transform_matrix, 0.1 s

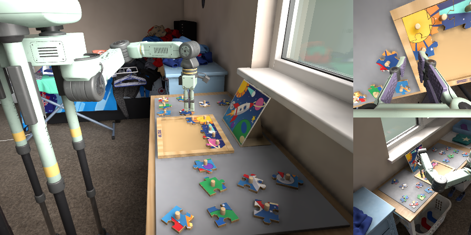R 624 137 77, 0 0 -100, -33 -94 0, 26. Base. Camera 472 -826 452, 9 91 -41, 99 -11 -3
matrix: 0.945 -0.328 0.003 0.624 -0.328 -0.945 0.000 0.137 0.003 -0.001 -1.000 0.077; gripper: 0.026
base: 0.000 0.000 0.000

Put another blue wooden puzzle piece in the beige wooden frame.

matrix: 0.946 -0.324 0.002 0.617 -0.324 -0.946 0.000 0.183 0.002 -0.001 -1.000 0.078
